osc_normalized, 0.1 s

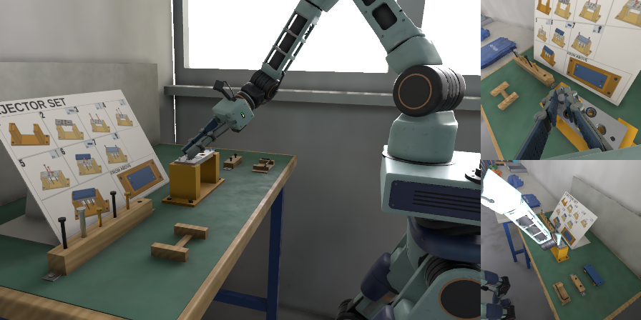R 564 59 128, 48 66 -57, 82 -58 1, 15. Base. Camera 140 865 346, 33 -91 -26, -94 -34 2

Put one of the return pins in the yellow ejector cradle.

[0.000, 0.000, 0.000, 0.000, 0.000, 0.000, 1.00, 0.000, 0.000, 0.000]
